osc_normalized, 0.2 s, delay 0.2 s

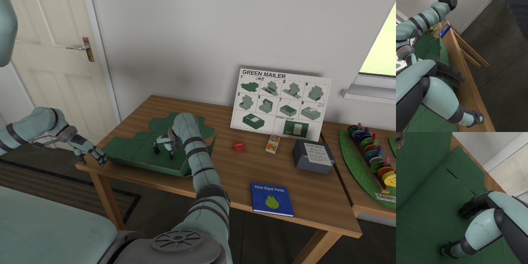R 589 8 775, 0 1 -100, 19 98 1, 58, tips 13 4 105, 18 75 106, 3 74 105. L 438 219 809, 1 -11 -99, -11 99 -11, 58, tips 13 -4 104, 17 -75 105, 4 -75 105. Base. Camera 42 -263 1323, 79 19 -58, 26 -97 3

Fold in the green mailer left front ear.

[0.000, -0.001, -0.011, 0.000, 0.000, 0.000, -0.09, 0.005, 0.078, -0.004, -0.002, -0.050, 0.000, 0.003, -0.028, -0.003, 0.078, 0.006, -0.015, -0.006, -0.002, 0.000, -0.44, 0.000, 0.000, 0.000, 0.000, 0.000, 0.000, 0.000, 0.000, 0.000, 0.000, 0.000, 0.000]
